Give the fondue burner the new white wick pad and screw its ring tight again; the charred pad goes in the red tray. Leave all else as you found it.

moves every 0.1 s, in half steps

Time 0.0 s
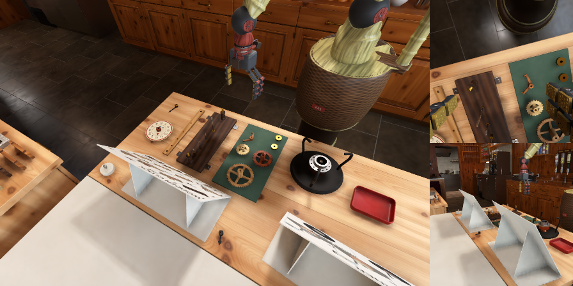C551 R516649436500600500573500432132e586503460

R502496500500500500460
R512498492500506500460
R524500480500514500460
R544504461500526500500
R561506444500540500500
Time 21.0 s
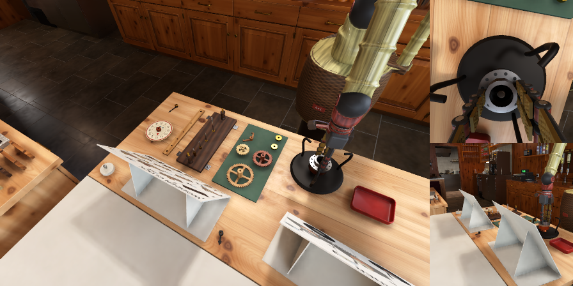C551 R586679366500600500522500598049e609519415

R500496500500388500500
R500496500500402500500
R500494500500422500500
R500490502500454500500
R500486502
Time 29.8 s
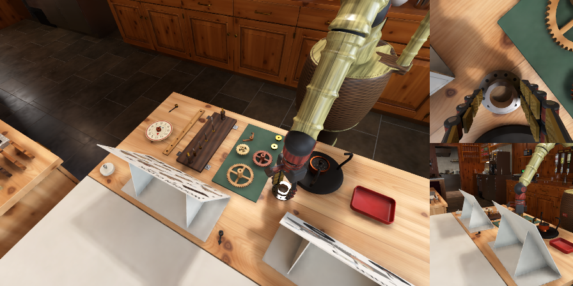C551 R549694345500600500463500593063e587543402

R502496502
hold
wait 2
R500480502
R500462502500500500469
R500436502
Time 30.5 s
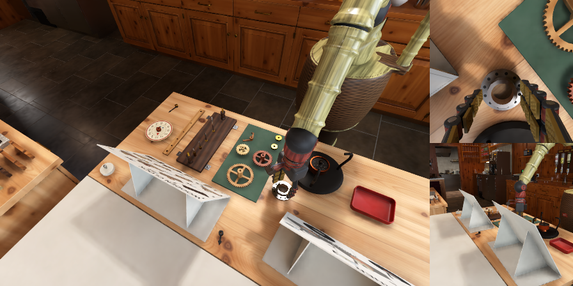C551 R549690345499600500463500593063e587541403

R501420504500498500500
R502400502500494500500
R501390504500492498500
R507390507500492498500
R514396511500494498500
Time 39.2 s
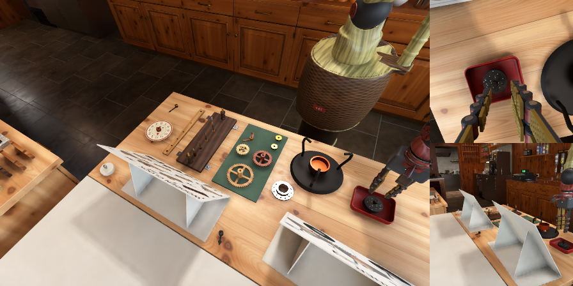C551 R620671331500600499428500569032e629524401

R431416546500520500500
R419428552502520500500
R410444559502522500500
R405456562502524500500
R405468566502524500500
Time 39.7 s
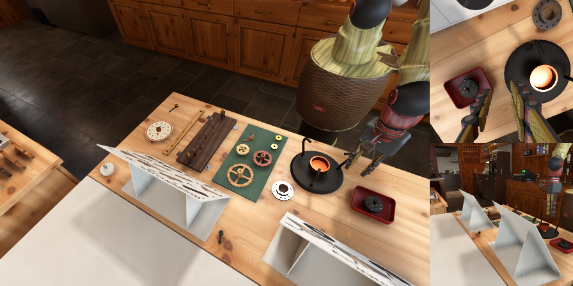C551 R599656344501600499442501582032e620512415

R403476566502524500500
R401482565502524500500
R398488567502524502500
R398492567502522502500
R398496567502522502500
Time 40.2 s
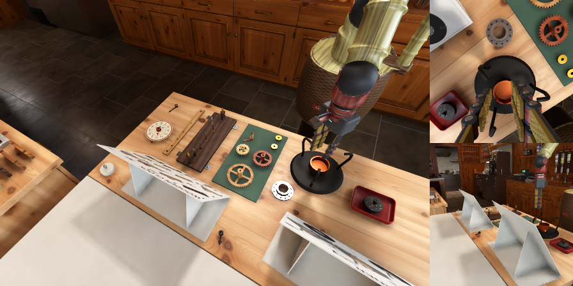C551 R574653360501600500460501592032e610508425

R400502567502522502500
R401506565502520502500
R405508562502518502500
R412508557500516502500
R433506545500512502500
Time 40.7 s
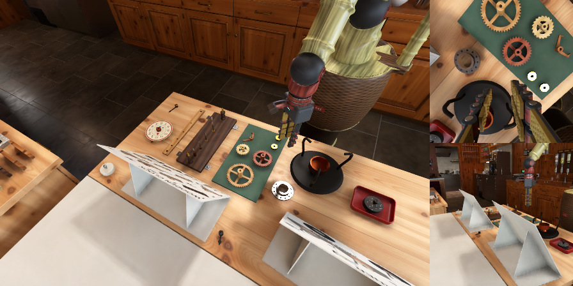C551 R550655375501600499476501597032e599510431

R453504532502508502500
R476502518
hold
R502498502500500500500
hold
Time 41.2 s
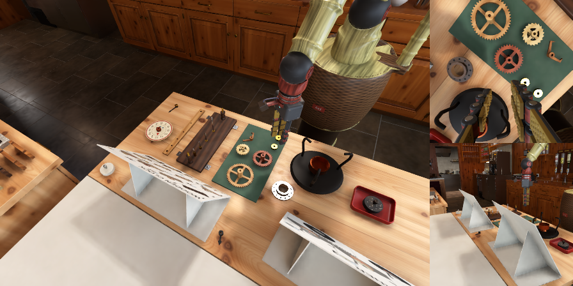C551 R546656377500600500478500598032e596510432

hold
hold
B501498500
B503494500
B506487500
B509479500
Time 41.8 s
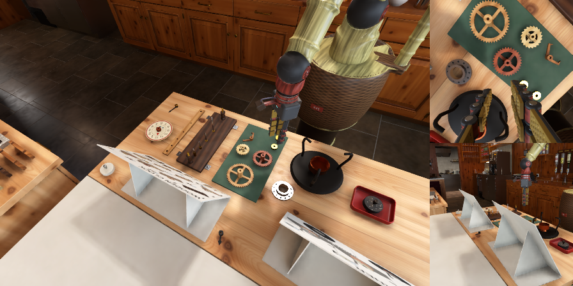C551 R543656378500600500478500598032e593511433

B512471500
B516464500
B519458500
B521452499
B523446499
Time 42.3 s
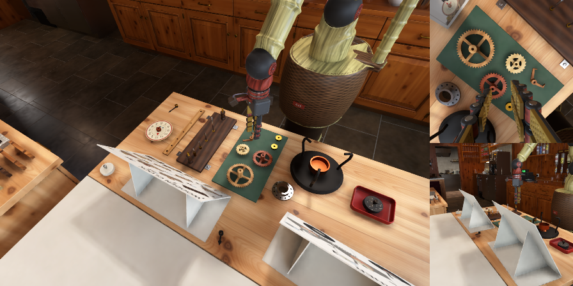C551 R521656386500600500478500598032e573511439

B526441499
B528438500
B529435500
B530432500
B531430499
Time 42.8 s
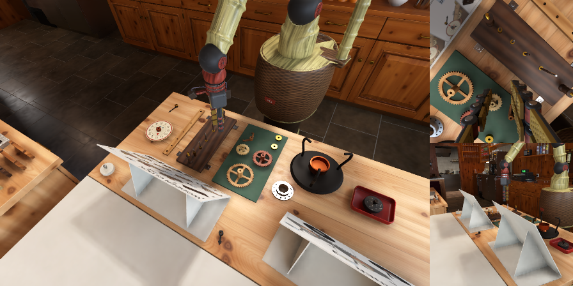C551 R487656398500600500478500598032e541511451

B531429499
B531429499
B531431500
B530433500
B529435499
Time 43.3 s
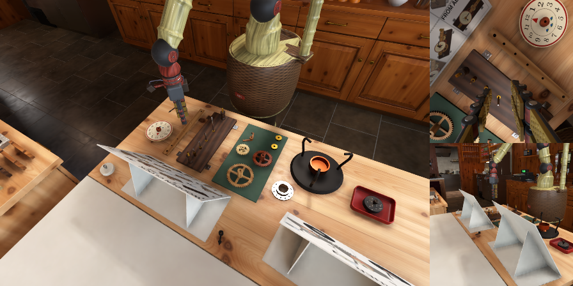C551 R451656410500600500478500598032e504511463

B527438499
B525442500
B523447500
B521453499
B518459499
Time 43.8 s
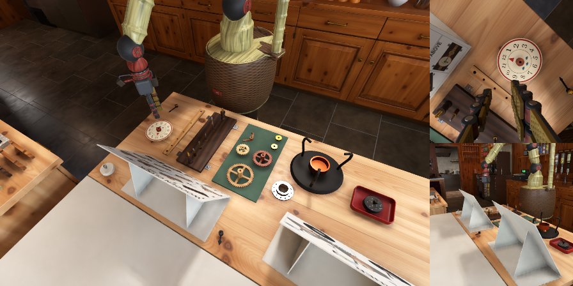C551 R422656421501600500479500598032e475510474

B515466500
B512473500
B509480500
B506487500
hold
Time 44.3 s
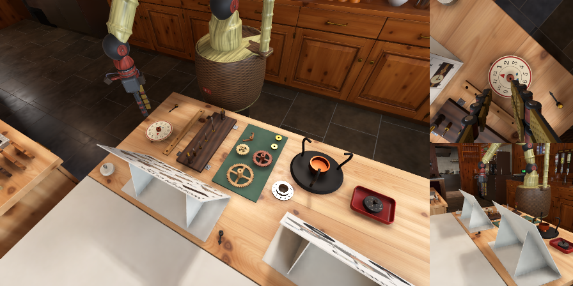C551 R410656425501600500479500598032e462510479

hold
hold
hold
hold
hold
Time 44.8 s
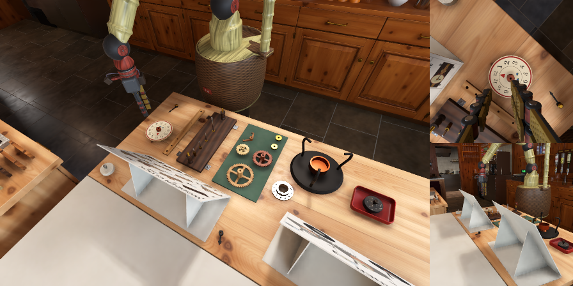C551 R411656424500600500479500598032e461511478

hold
hold
R498496500
R488492490
R474488477
R453482457
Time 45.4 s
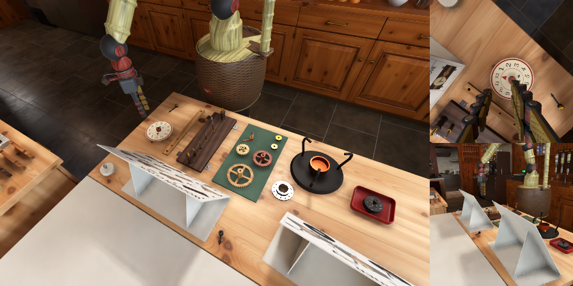C551 R409655422500600500479500598032e460511477

R438480440
R426478428
R422480425
R421482423
R419486422
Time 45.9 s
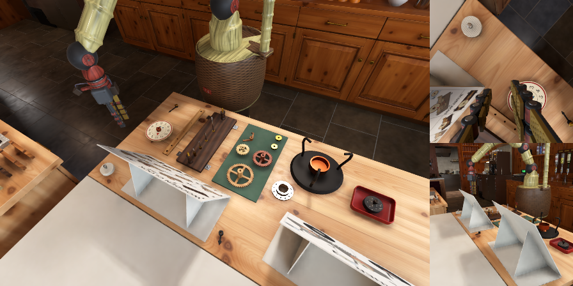C551 R390651403501600501479499598032e450521467

R419492422
R419500422
R421514423
R424528427497502504500
R438550440
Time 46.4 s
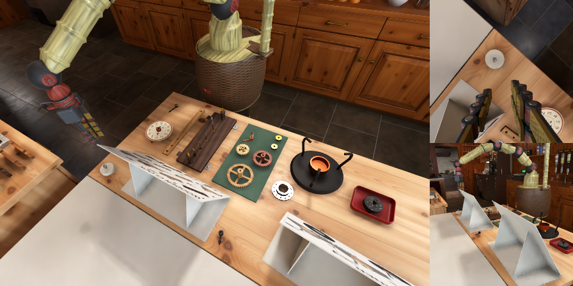C551 R370653383501600501479499598032e437542454

R453570455
R474584477498500502500
R489588492
R500570502
R501550504
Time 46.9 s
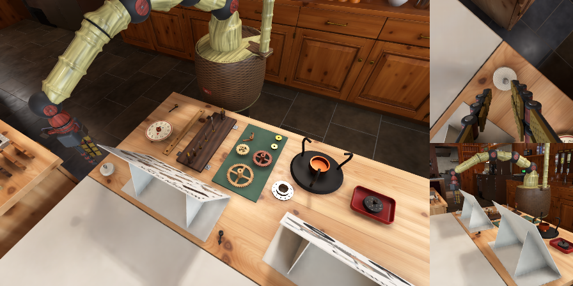C551 R363673376501600501479499598032e431562447

R501522504
hold
hold
hold
hold
hold
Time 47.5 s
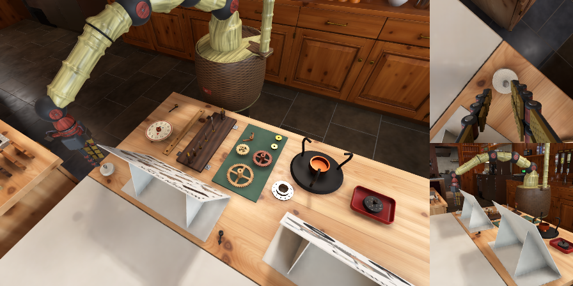C551 R363676376500600500479500598032e430563447

R501516508
R499536514
R499556514
R499558508
R501552506
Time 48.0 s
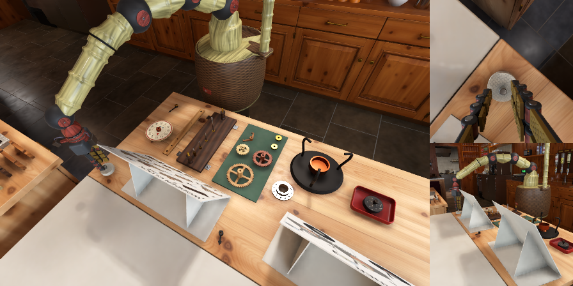C551 R363688378500600500479500598032e429569446

R501534504
R500512502
hold
hold
R501496504500500500468
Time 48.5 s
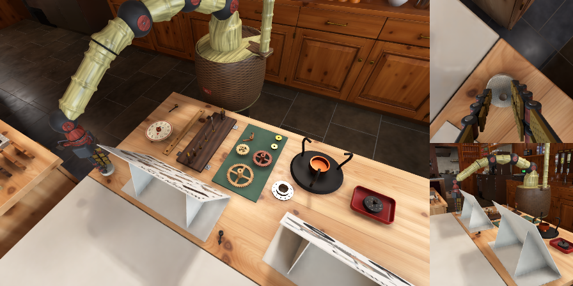C551 R363692378500600500479500598032e428573446

hold
hold
hold
hold
hold
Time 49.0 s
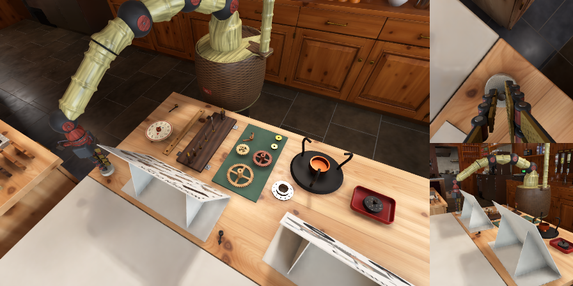C551 R363692378500600500479500598012e428573446

hold
hold
hold
hold
hold
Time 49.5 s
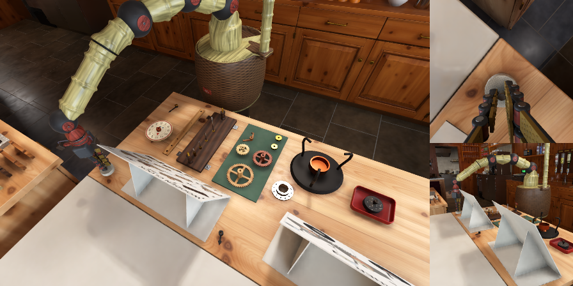C551 R363692378500600500479500598011e428573446

hold
R502480502
R502460502500498500500
R503434505500496500500
R506420509500492500500
R517406519500490500500
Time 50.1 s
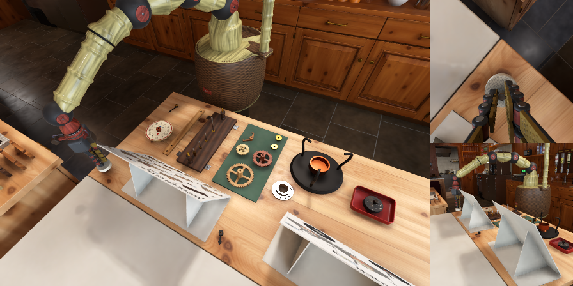C551 R363681378499600500477500597011e430564448

R529400532500488498500
R552408550500486498500
R575422567500486498500
R598442577502484498500
R612456577502482498500
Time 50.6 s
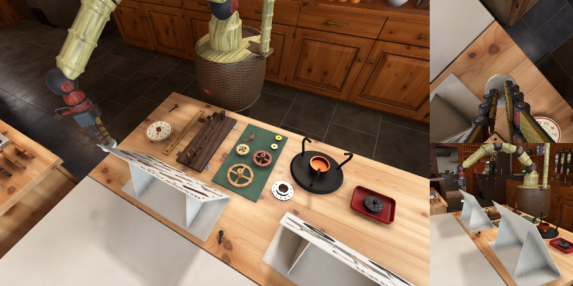C551 R378661391499600499465501594011e441536458

R624470569502480498500
R632478559502480498500
R638482545503478496500
R642486534503478496500
R642488522502478498500
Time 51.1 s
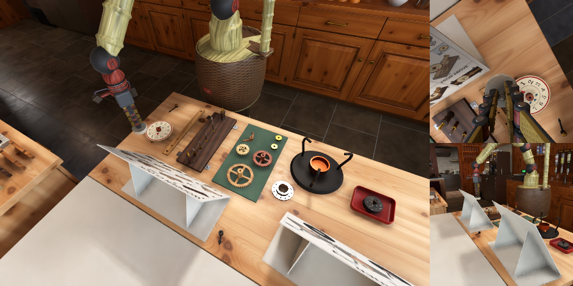C551 R411655404499600499449500586011e460516468

R644490514500478498500
R645490506500478498500
R644492500501478496500
R643492494501476496500
R645494488501476496500
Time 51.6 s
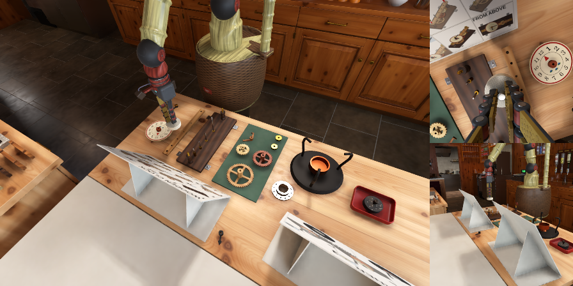C551 R447653405499600500433499575011e479508472

R643492483500476498500
R644492479500478498500
R643492475500478498500
R643494471501476496500
R642494467499476496500
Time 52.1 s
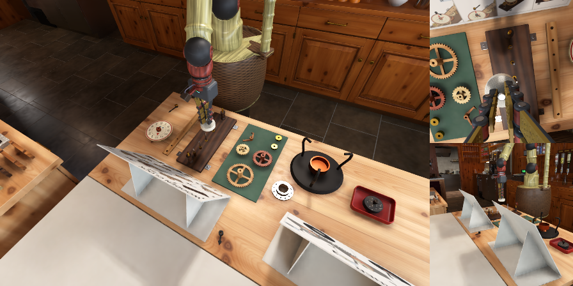C551 R483652400498600501420498560011e495506471

R641494465499478496500
R639494464498478498500
R639492460500478498500
R640494458500478498500
R640494456499478496500
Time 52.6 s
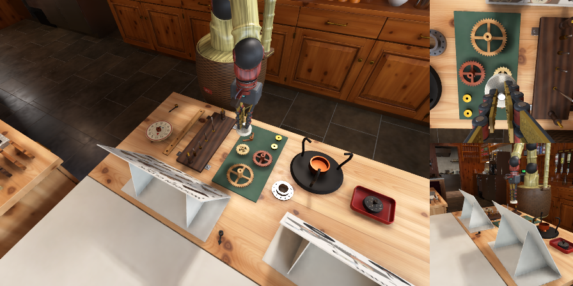C551 R518651390499600501410498543011e510508465

R638494456499478496500
R638492454498478498500
R639494452498480498500
R639496452498480498500
R637498452500482498500
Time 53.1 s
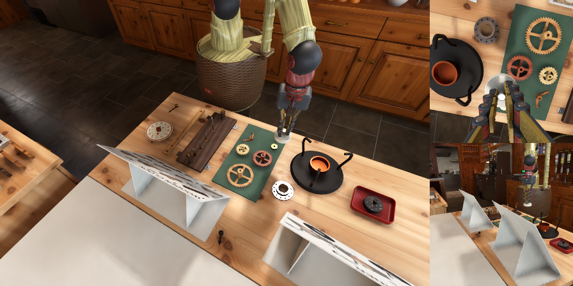C551 R553650378499600500403499526011e526515457

R633500451498482498500
R622506453498484498500
R609514457498486498500
R585532467498490498500
R561550479498490498500
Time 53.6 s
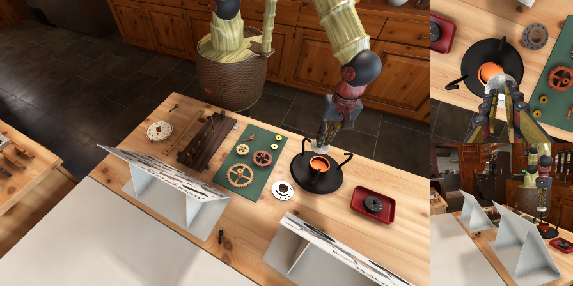C551 R582654367499600501401499513011e541529448

R532560490
R515560497
R504552499
R502544502
R502526502
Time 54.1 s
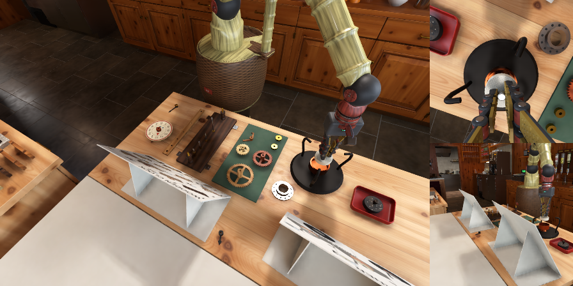C551 R587668365500600500401500511011e546538443

R501514504
hold
hold
R500496502
hold
hold
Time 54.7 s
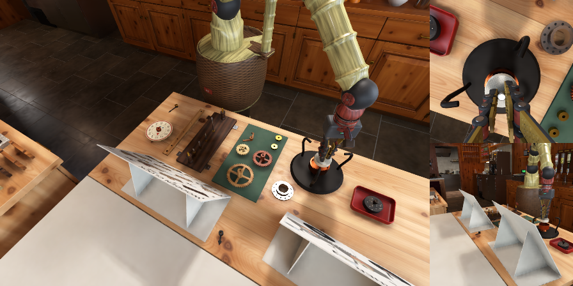C551 R587670365500600500401500511011e546540442

R501510504
R501524508
R501532508
R499526504
R500522502
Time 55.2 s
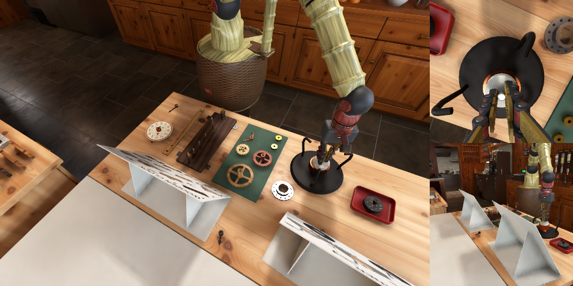C551 R587677365500600500401500511011e547543441

R499522504
R499520504
R499518504
R500510502
hold
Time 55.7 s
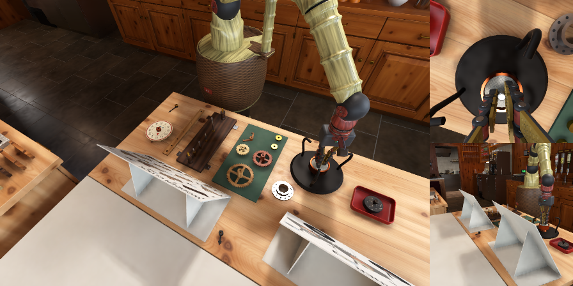C551 R587682365500600500401500511011e548546439

hold
R499498504500498500517
hold
hold
hold
hold
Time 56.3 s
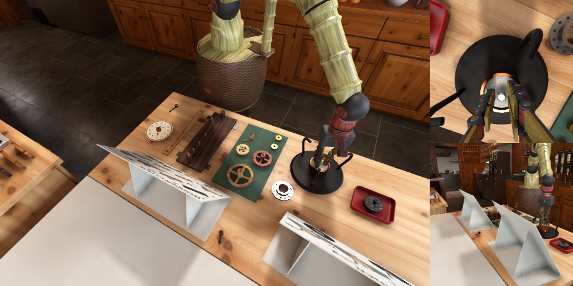C551 R587682366500600500400500510025e548546439

hold
R500494502
R500478502
R500456502
R499428504498502500500
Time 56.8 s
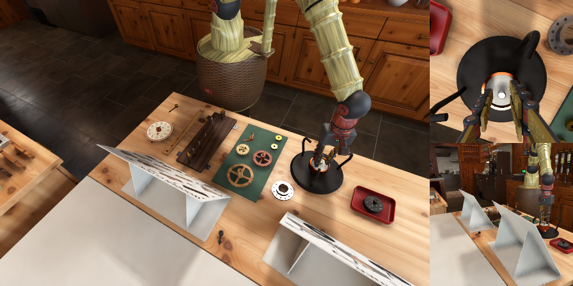C551 R587679365500600500400500510028e547544440

R497410504500502500534
R485408495
R464420483
R437442468
R414458456500502500500
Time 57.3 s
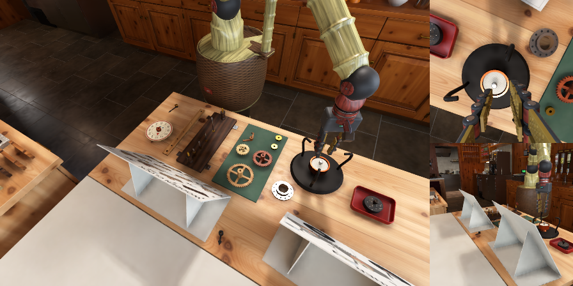C551 R580659362500600500401500511031e541533444

R401476450
R398492449
R401508452500502502500
R409520455
R429536465
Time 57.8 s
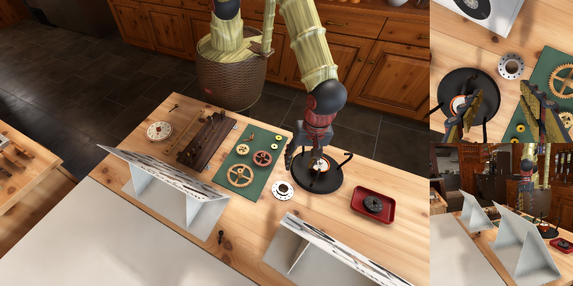C551 R555659348500600500401500513062e529536437

R453552477
R479568492
R494578501498502500500
R501568504
R501548504
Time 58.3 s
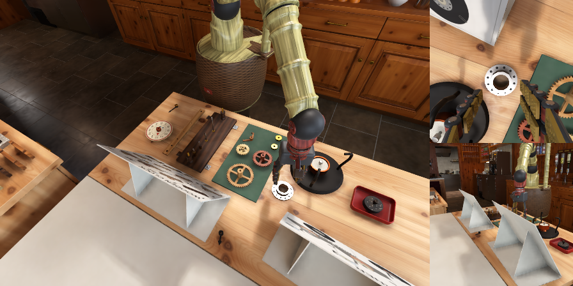C551 R549676345500600501401500513062e527546430

R502520502
hold
hold
R499496504
hold
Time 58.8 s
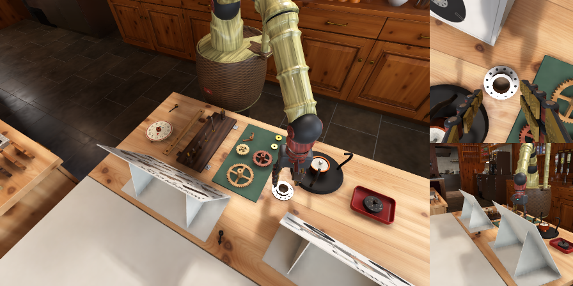C551 R549679345500600500401500513062e527548429

hold
R501514504500500502500
R503534507
R503556507
R502560502500502500500
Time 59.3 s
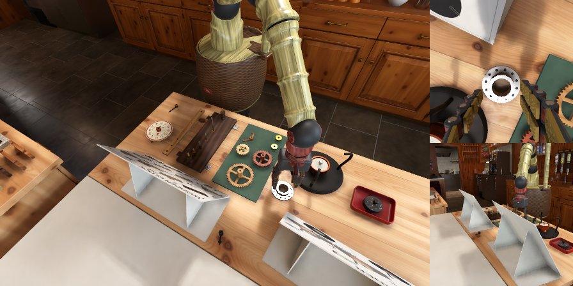C551 R550686345499600500401499513062e528553428

R500550502
R499532504
R499512504
hold
hold
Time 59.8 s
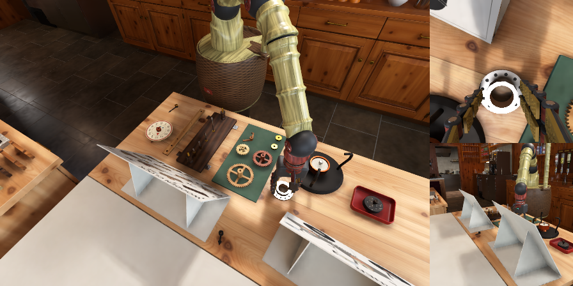C551 R550695345499600500401499514062e529558426

R500496502500500500460
R500496502500500500460
R500496502500500500460
hold
R499496504498500500460
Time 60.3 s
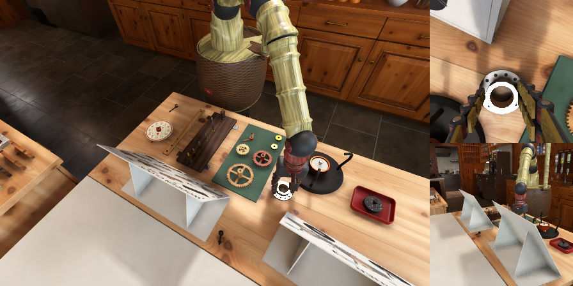C551 R550695345499600501401499514050e529558426

R499496504498500500460
R501496504500500500490
R501496504500500500490
R500492502500500500490
R500476502500498500500
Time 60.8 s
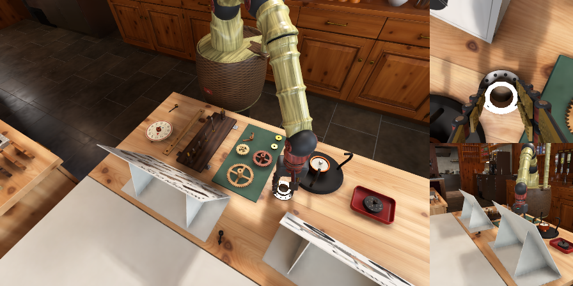C551 R550694346499600500401500514049e529558426

R500454502500496500500
R500424502500494500500
R499402506500490500500
R501384504500488500500
R503380505500486500500
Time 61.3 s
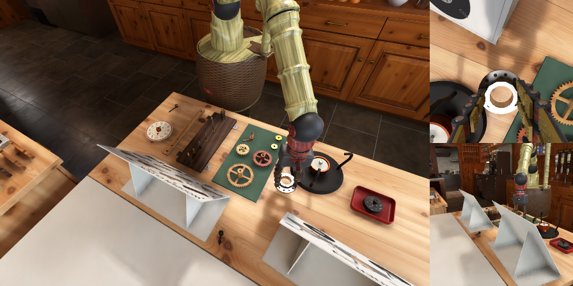C551 R550676346500600499400500508049e527545431

R511390508502486500500
R525408517502486500500
R555434532502486500500
R582452543500486500500
R600476555502484500500
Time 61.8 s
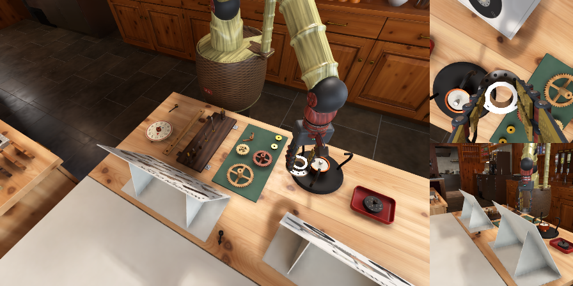C551 R560656351500600500400500495049e531533439

R603496557502484500500
R599520557500484500500
R590538551500486498500
R571558543500486498500
R551570532500488498500
